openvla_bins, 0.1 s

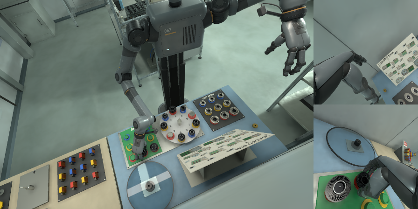R -85 295 937, 13 53 84, -36 81 -46, 50, tips 16 12 124, 26 79 125, 6 79 125, -14 43 56. L 453 -161 560, 14 54 83, -24 -80 55, 96, tips 17 13 122, 29 -106 123, 6 -107 125, -13 -40 67. Base. Camera 932, -14 -54 -83

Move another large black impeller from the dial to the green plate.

128 128 128 128 128 128 144 128 128 128 128 130 128 128 129 128 128 128 128 128 128 128 128 128 128 255 128 128 128 128 128 128 128 128 128 128 128 128 128 128 128
